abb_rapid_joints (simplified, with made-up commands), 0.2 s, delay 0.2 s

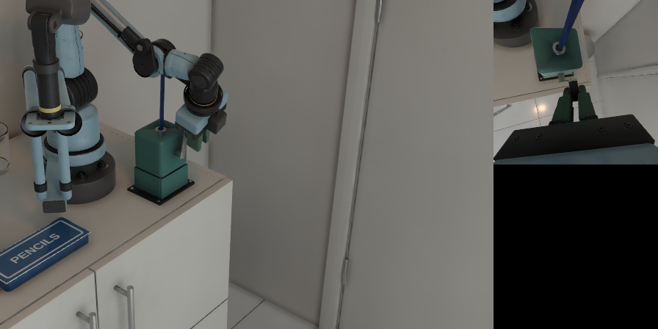R joints 37 -2 123 23 107 8, 238 -79 137, 0 48 -88, 66 66 36, 15. Camera 93 -1453 905, 15 85 -51, 99 -15 4
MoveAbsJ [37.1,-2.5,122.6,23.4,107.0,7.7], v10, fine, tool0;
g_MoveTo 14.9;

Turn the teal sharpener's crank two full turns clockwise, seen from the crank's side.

MoveAbsJ [31.8,8.3,137.6,26.4,104.3,13.0], v300, fine, tool0;
g_MoveTo 0.3;
